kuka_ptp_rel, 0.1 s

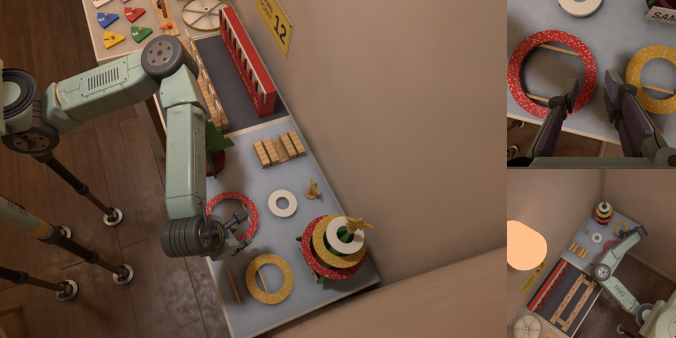R joints 2 110 94 106 93 94 -122, 600 -372 67, 41 11 -90, 27 -96 0, 35. Torso joints 575. Base. Camera 533 -575 859, 19 41 -89, 94 -34 4

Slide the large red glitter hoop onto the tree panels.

PTP_REL {A1 -0.68, A2 -0.24, A3 0.09, A4 1.29, A5 0.89, A6 -1.06, A7 1.62}
